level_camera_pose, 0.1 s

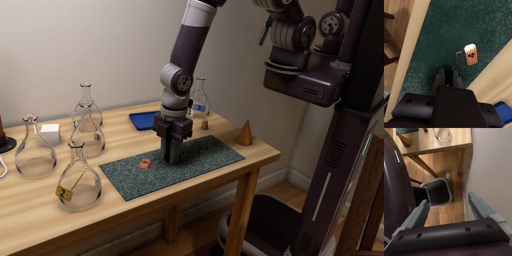R 349 250 1317, -28 91 -31, -67 5 74, 94. L -15 465 733, -1 100 -1, -82 0 58, 18. Base. Camera 477, 4 45 89, 100 -10 0
R587563579472591469433505574094 L496616433499600499418500558018 B500500500

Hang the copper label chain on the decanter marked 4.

L496616434500600499411500545018
